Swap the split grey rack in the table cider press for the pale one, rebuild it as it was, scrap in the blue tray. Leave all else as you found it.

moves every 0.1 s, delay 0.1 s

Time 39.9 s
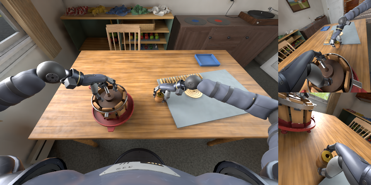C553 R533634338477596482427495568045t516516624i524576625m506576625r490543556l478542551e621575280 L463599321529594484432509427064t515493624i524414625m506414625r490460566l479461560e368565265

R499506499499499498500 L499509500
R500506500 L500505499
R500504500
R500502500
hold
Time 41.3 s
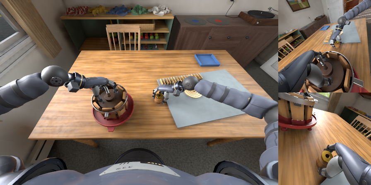C553 R532637338479596480427498568046t516516624i524576625m506576625r490543556l478542551e620577281 L463603321530594484432509427059t515491624i524416625m506417625r490460566l479461560e368567264

Rt500498500i500503500m500503500 Lt500495500i500505500m500505500
Rt500497500i500504500m500504500 Li500505500m500505500
Rt500493500i500508500m500507500r500499502l500499501 Lt500496500i500505500m500505500
Rt500491500i500509500m500509500r500497503l501497503 Lt499496500i500505500m500505500
Rt500494500r500498506l500498505 Lt499496500i500505500m500505500
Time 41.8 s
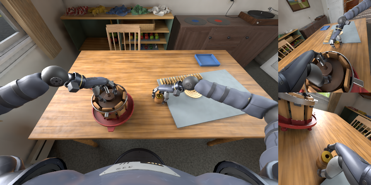C553 R532637338479596480427498568059t515509625i525583625m506583625r490542557l478541552e620577281 L463603321530594484432509427046t516486624i524424625m506424625r490460566l479461560e368567264

Ri499503500r500499504l500499503 Lt499500500i500505500m500505500
Rr500500503l500500502 Lt499500500i500501500m501500500
Rr500500502l501500502 Lt500490499i499504499m500503499r500500499l500500499
Rr500500502 Lt501479496i499508498m500507497r500500497l500500497
Rr500500502 Lt502472494i498512497m499511496
Rr500500502l500500502 Lr500500497l501500497
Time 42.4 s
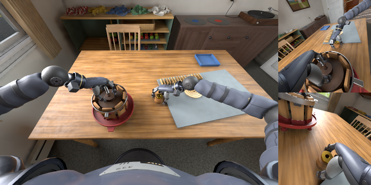C553 R532637338479596480427498568068t515505625i524588625m506588625r490540563l479539557e620577281 L463603321530594484432509427041t516483624i524428625m506428625r490460565l479461558e368567264

R500497500r500500502 L500497500t501474494i498514497m500513497r500500497l501499497
R500491500 L500492500i499514497r500500497
R500480500l500500501 L500481500r500500497l500500498
R500468500 L500470500t501481496i499510498m500509497r500500497l500500498
R497459497500498500500 L500461500t502480496l500500498
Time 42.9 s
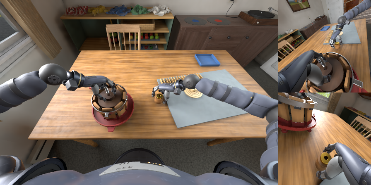C553 R532633338479596480427498568068t515505625i524588625m506588625r490540566l479539559e620575281 L463599321530594484432509427039t515483624i524428625m506429625r490460560l479460554e368566264

R489455492501495500500 L501457500t502477495i498511497m499510496r500499498l500499498e502488510
R480458487503491499500 L500455500t502474494i498512497m499512496e502486511
R470465481504486499500 L500455501t503473494i498513497l500499499
R465471478504483499500e486490521 L498462509r499499499l500499499
R464473478504483498500 L494475523
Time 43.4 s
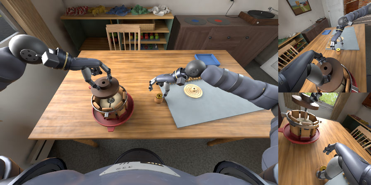C553 R524611333483597482418496557068t515505625i524588625m506588625r490540566l478539560e619568286 L463576321530594484432509427039t515483624i524428625m505429625r491459557l479459552e369559270

R464473477504483498500 L491488537
R463474477504483499500 L489499547t502473493r500498499
R463477476505483499500 L488505551
R462481475505483499500 L488506552
R461484475504483499500 L488510551
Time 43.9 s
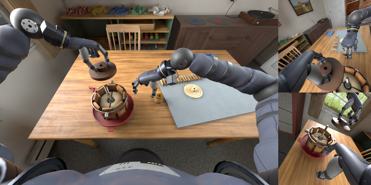C553 R504596320491599486404495527068t515505625i524588625m506588625r490540566l478539560e607563299 L458570342530594484432509427039t516483624i523428625m505429625r490457556l478459551e375561282

R460488474504483499500 L488516550
R459492473505483499500e461492522 L489526544
R459496473505483499500e458493520 L491537536
R458498472505483499500e453494518 L494545525
R458500472504483499500e452494515 L496552513
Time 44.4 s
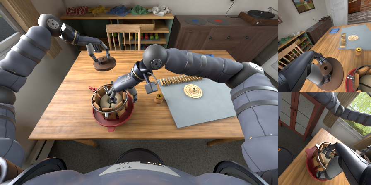C553 R482591306497600494400497494068t515505625i524588625m506588625r490540566l478539560e585559312 L452582367530594483432509427039t516482624i523428625m505429625r490457556l478459551e385566293

R462506475504485499500e455499510 L498554505e501519494
R470515480503488500500 L499554501e500519492
R481521486502492500500 L500552499e502519494
R493523494 L501550499t501474494e504520494
R500521499 L501544500e505517496
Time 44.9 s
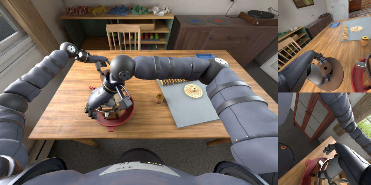C553 R464596294500600500405500469068t515505625i524588625m506588625r490540566l478539560e564560317 L451611371530594484432509427039t516482624i523428625m505429625r490457556l478459551e387577291

R501515500 L501536500
R500508500 L500525500
L500515499
L500508499
hold
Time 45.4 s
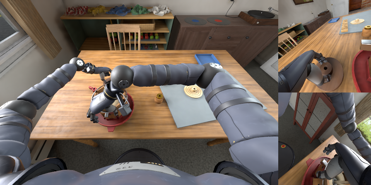C553 R464603294500600500405500469068t515505625i524588625m506588625r490540566l478539560e564564316 L451629371530594484432509427039t515483624i523428625m505429625r490457556l478459551e390584289

hold
hold
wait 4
Rt500508500i500491500m500492500 L500500500500500501500
Rt500512500i500487500m500488500 L501501499501500502500
Rt500511500i500488500m500488500 L502504499501500502500
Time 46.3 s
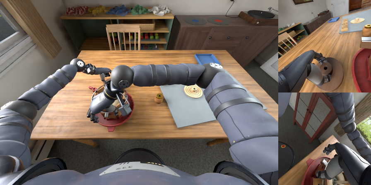C553 R464603294500600500405500469065t515507625i524586625m506587625r490540566l478539560e564564316 L451630371529594484432509427039t515483624i523428625m505429625r490457556l478459551e390584289

Rt500510500m500489500 L501506499500500502500
Rt500508500i500495500m500495500 L501505499
Rt499503500i500496500m500496500 L500504500
Ri501500500m501500500
Rt500506498i500497499m500496499l501500499
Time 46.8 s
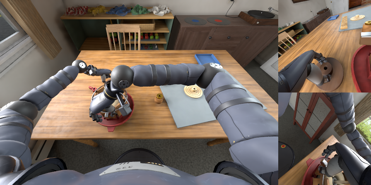C553 R464603294500600500405500469035t515522625i524572625m506572625r490540566l478539560e564564316 L451633370527595485432507427039t515483624i523428625m505429625r490457556l478459551e390585289

Rt500502500i500499500m500499500l501500500
Rt501507499i499496500m500497500r500500499l500500499
Rt501512497i499494499m500495498r500500497l500500498 L500500499t501480496i499510498m500509497
Rt500498500i500501500m500501500r500500501l500500501 Lt500493499i500503499m500503499
Rm500503501 L500499500t500501500i500499500m500499500
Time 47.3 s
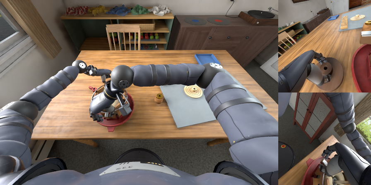C553 R464603294500600500405500469023t516530623i523567625m506568624r490540564l479539558e564564316 L451633370527595485432507427039t515483624i524428625m505429625r490457556l478459551e390585289

Rt499492502 L500498500t500502500i500498500m500498500
L500497500t500503500i500497500m500497500
L500494500t500503500i500496500m500496500
L500489499t500509500i500488500m500488500r500502504l500500503
L502477497501502501500t500507500r500501504l500501503
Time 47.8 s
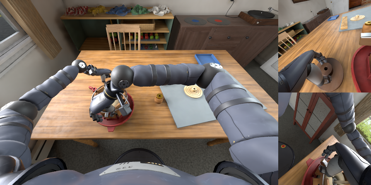C553 R464603294500600500405500469032t515523624i524570625m506570625r490540566l479539560e564564316 L451631370527595485432507427047t515487624i524424625m505425625r490457556l478459551e390584289

L504465493502505502500t500504500m501492500r500502507l501502506
L507461486504509504500r500501504l500501503
L510463479506512506500r500500503l500500503
L513465475506514507500r500500502l500500502e491482499
L513466475506515507500r500500502
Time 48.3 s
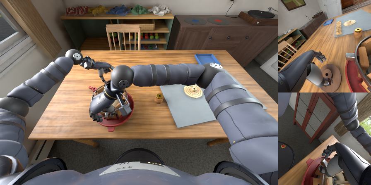C553 R464603294500600500405500469033t515523625i524570625m506570625r490540566l479539560e564564316 L454614365519597488423508437064t515493625i524414625m506414625r490459563l478460557e386578288

L513467475506515506500r500500502
L512468476505515506500r500500502l501500501
L511471478505513506500
L510478481505511505500
L507493486503509504500
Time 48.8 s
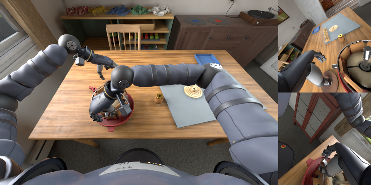C553 R464603294500600500405500469033t515523625i524570625m506570625r490540566l479539560e564564316 L460597352504600497408503460064t515493625i524414625m506413625r490459566l479460559e383570290

L504507491502506503500
L502512495l500501501
L501510498
hold
L500502500
